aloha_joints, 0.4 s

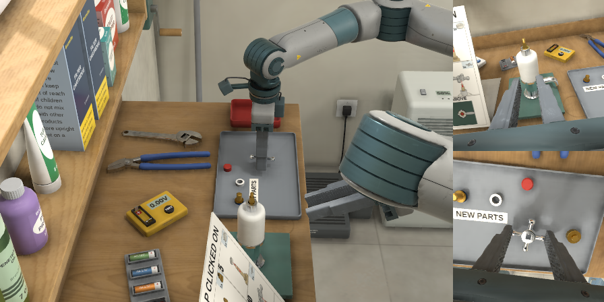R joints 91 35 -93 81 -89 88 -140, 700 -240 880, 0 0 -100, 11 -99 0, 57. L joints 113 6 -117 137 46 -108 142, 566 43 1010, 90 14 -42, 16 -99 0, 26. Torso joints 637. Base. Camera 554 853 1775, 16 -76 -62, -98 -20 -1
[1.972, 0.101, -2.044, 2.399, 0.809, -1.890, 2.478, 0.21, 1.585, 0.611, -1.624, 1.422, -1.559, 1.530, -2.439, 0.45, 0.637, 0.000, 0.000, 0.000]

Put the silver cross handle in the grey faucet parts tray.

[1.972, 0.101, -2.044, 2.399, 0.809, -1.890, 2.478, 0.21, 1.581, 0.609, -1.625, 1.422, -1.562, 1.526, -2.437, 0.37, 0.637, 0.000, 0.000, 0.000]
